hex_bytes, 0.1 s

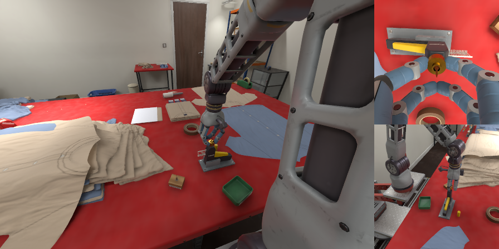R 101 375 443, 0 100 -1, -94 0 -35, 18, tips 19 -16 146, 18 17 146, -18 5 142, -18 -5 142. Base. Camera 527, 0 55 83, 100 0 0

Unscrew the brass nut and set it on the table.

80982D8087F6800541FA7800800800800800800800800800800800800800800800
